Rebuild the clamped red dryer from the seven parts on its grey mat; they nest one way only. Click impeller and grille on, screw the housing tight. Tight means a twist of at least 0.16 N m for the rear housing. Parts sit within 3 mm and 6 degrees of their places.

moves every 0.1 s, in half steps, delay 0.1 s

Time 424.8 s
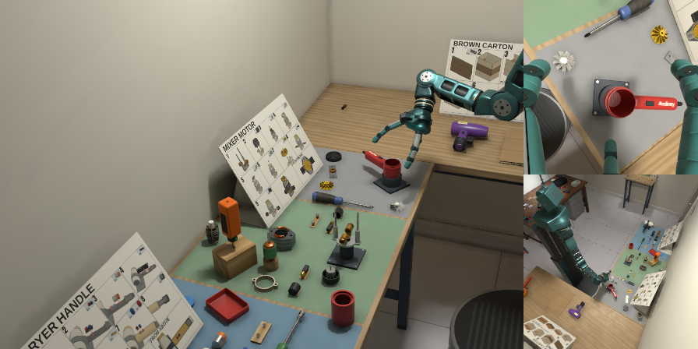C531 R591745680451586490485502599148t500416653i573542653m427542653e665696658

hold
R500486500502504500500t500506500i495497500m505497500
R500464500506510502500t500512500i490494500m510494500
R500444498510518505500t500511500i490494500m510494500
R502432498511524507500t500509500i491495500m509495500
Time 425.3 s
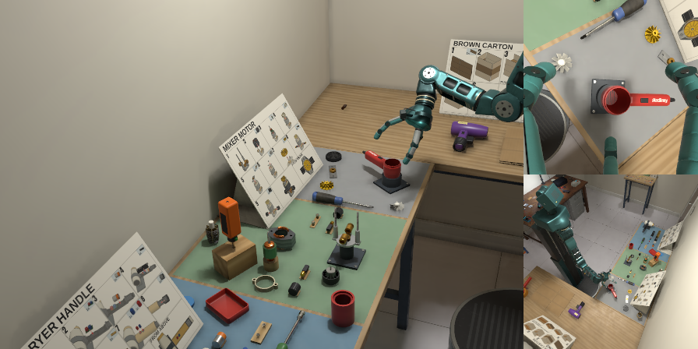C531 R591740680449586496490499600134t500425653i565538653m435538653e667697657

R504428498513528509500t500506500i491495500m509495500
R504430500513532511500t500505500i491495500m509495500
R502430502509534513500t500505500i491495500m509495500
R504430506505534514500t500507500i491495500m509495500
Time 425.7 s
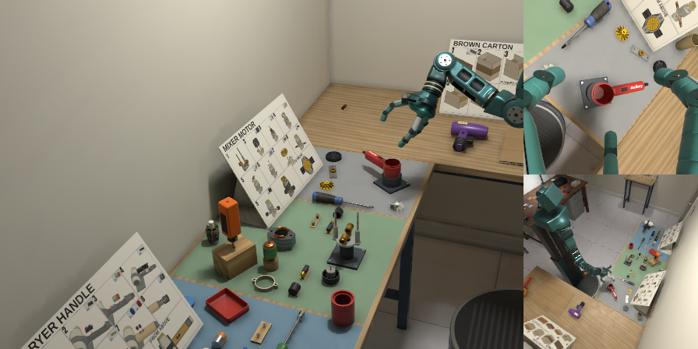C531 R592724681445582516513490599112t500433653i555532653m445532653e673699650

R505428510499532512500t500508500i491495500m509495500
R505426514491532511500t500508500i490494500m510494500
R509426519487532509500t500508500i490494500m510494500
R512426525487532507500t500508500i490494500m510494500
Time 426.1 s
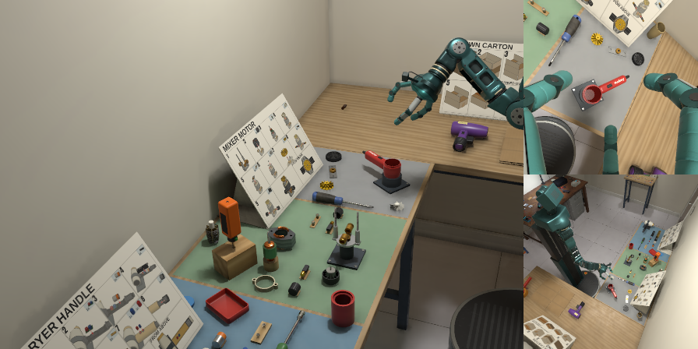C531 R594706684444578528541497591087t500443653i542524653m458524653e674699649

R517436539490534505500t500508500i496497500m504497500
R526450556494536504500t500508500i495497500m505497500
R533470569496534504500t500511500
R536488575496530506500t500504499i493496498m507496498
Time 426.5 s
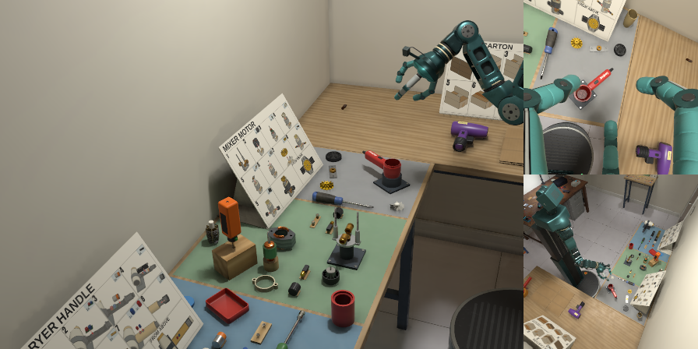C531 R598695694449578536560503580072t500452653i537521653m463521653e671698654

R533498569496524506500t500513497i482490494m518490494
R526500552496516504500t500503500i501500500m499500500
R516500531498508502500
R505500512
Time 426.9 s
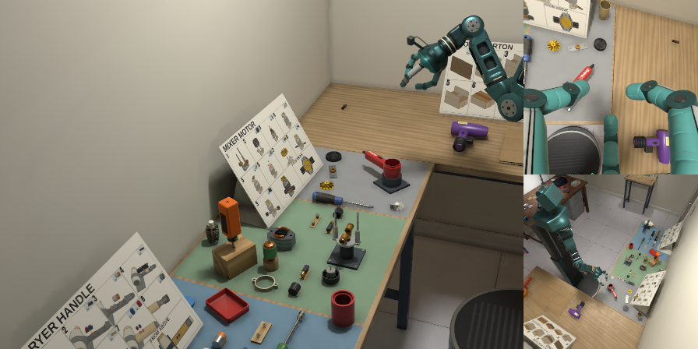C531 R605694707452578540572508569052t500462652i528516651m472516651e672698657

hold
hold
hold
B501500503
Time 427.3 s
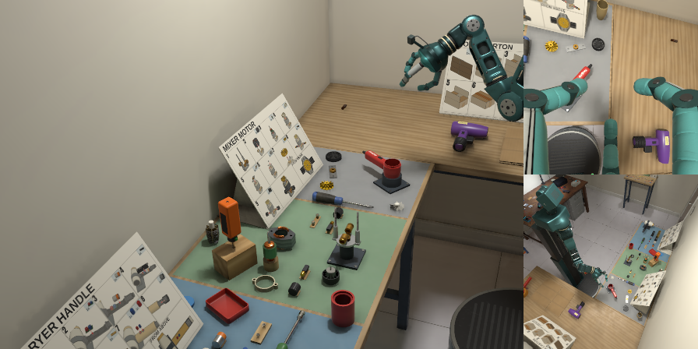C531 R605694708452578541572508569064t500460653i535520653m465520653e672697658

B505500509
R500502500 B510500519
B515500529
R494502500 B519501539
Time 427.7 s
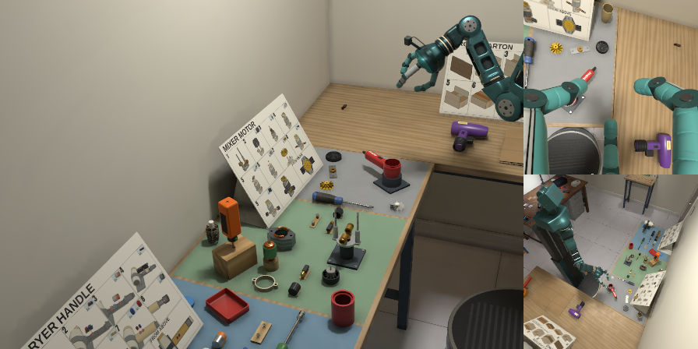C531 R600694705450577539569509572064t500460653i535520653m465520653e669698658

B523501547
B527501554
B531502560
B534502567
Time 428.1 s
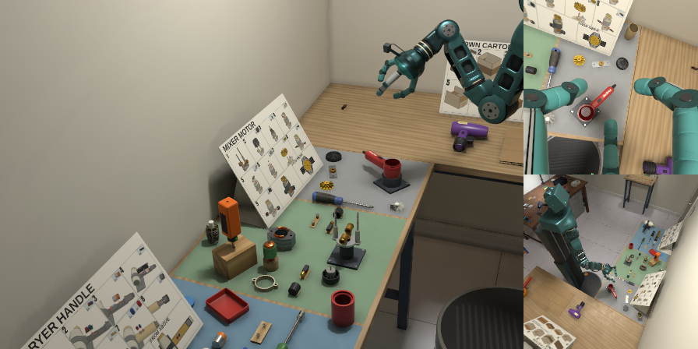C531 R580694693445578531558508581064t500460653i535520653m465520653e657698656

B537502571
R496502498 B539503576
B540503580
B541503580
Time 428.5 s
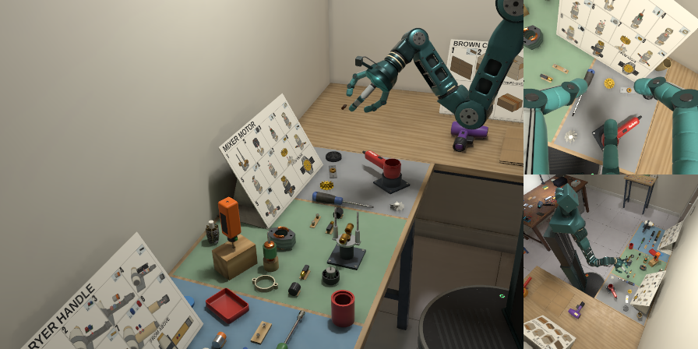C531 R550695665439578516535508593064t500460653i535520653m465520653e633698648

B541503580
B541503580
B540503578
B539503576
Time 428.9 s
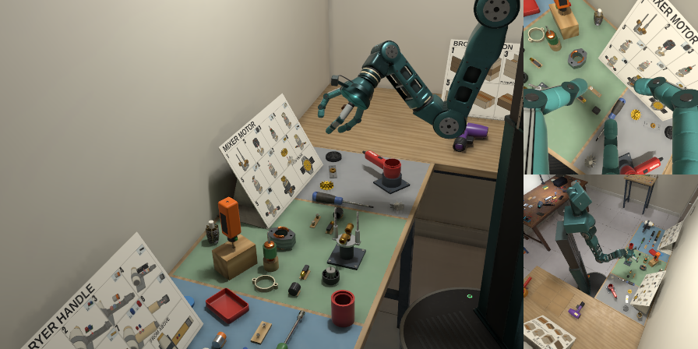C531 R532695636437578503515508599064t500460653i535520653m465520653e618698639

B537503572
B534503566
B531502559
B527502551
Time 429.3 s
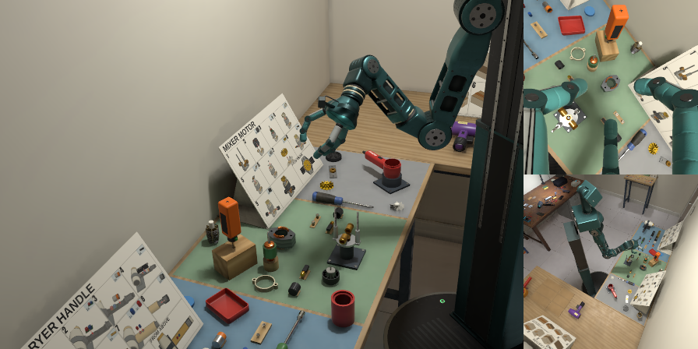C531 R520695604438578489493508599064t500460653i535520653m465520653e603698625

B523502545
R502498502 B519501537
B515501527
B510501519
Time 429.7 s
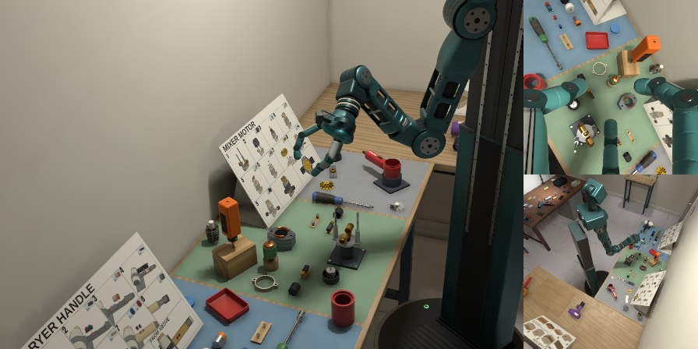C531 R516695584440578482481508598064t500460653i535520653m465520653e595698615

R502498504 B505501511
B501501502
B501501493
B502501485
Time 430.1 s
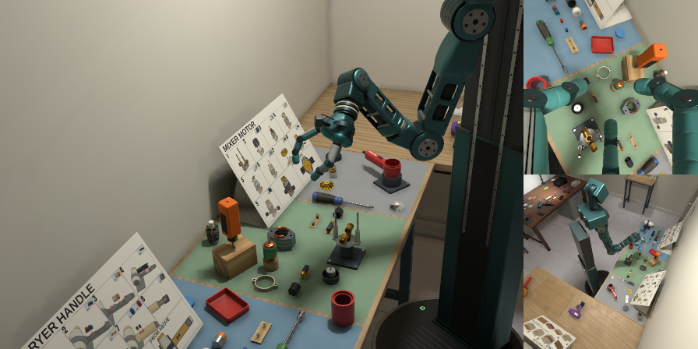C531 R516695581440578480479508597064t500460653i535520653m465520653e593698612

B503501477
R496502500 B505501470
B506500462
B507500454
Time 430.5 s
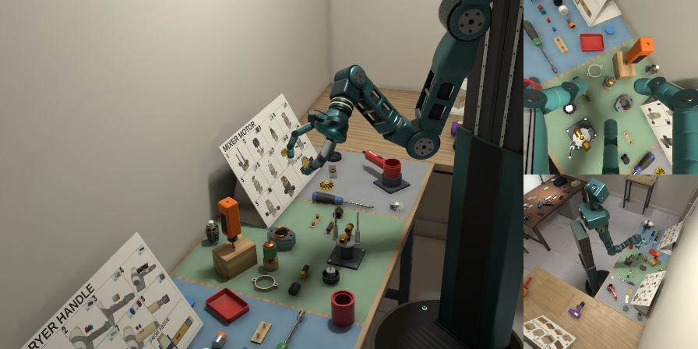C531 R511694588439578485486508599064t500460653i535520653m465520653e591698614

R500500502 B508500448
B509500442
R500500502500502500500 B510500436
B511500431
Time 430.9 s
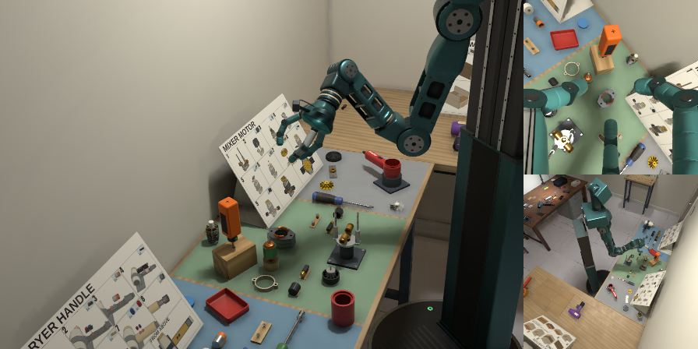C531 R504694606437578495502508600064t500460653i535520653m465520653e587698618

B512500426
B512500421
B513500417
B513500415
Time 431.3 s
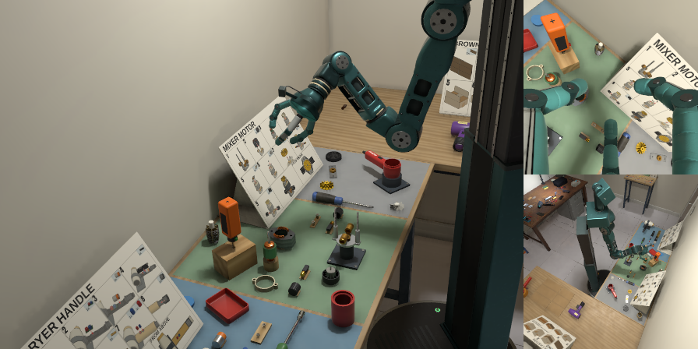C531 R499695632438578509524508597064t500460653i535520653m465520653e583698625

R500500502 B513499413
B514499412
B514499412
B514499412
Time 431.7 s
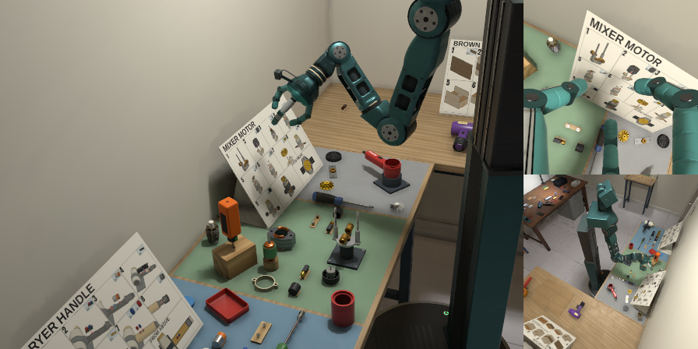C531 R500695662442578524547508588064t500460653i535520653m465520653e580698634

B513499413
B513499416
B513499418
B513499422
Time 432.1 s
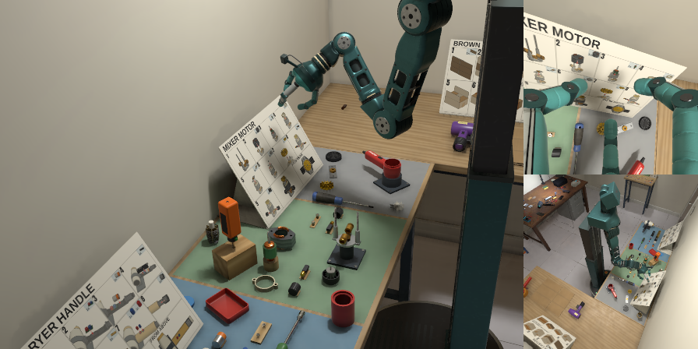C531 R508695691449578537567508574064t500460653i535520653m465520653e579698644

B512499426
B511500431
R500500498 B510500436
B509500442
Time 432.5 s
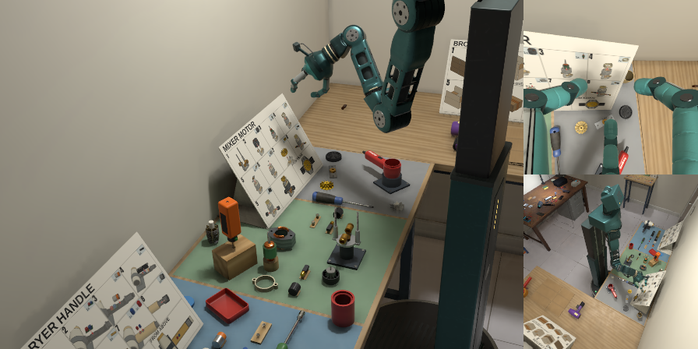C531 R520695713458578547581508558064t500460653i535520653m465520653e580698653

B508500449
B507500456
B506500463
B505500470
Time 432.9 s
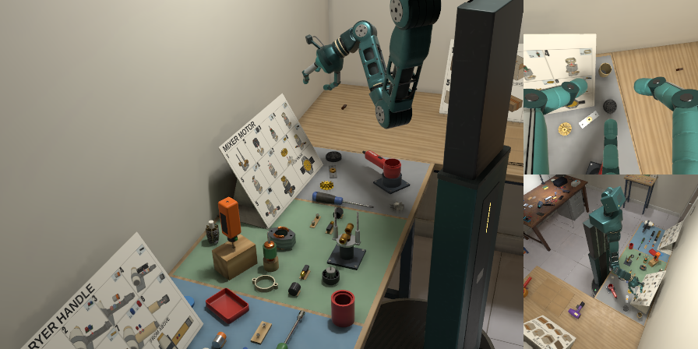C531 R532695726466578553589508545064t500460653i535520653m465520653e582698658

R498500498 B504500479
B502500487
hold
hold
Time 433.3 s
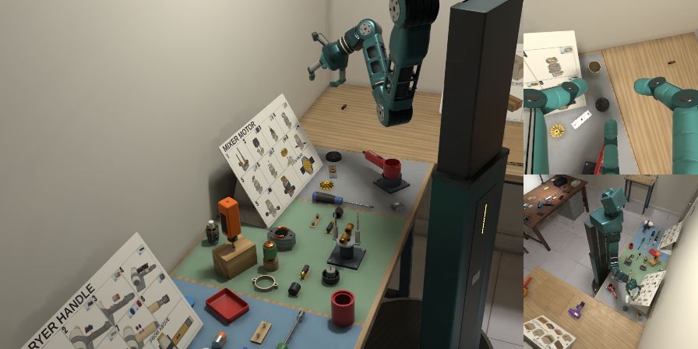C531 R536695731469578555591508540064t500460653i535520653m465520653e583698661

hold
hold
R498500502500498500500
hold
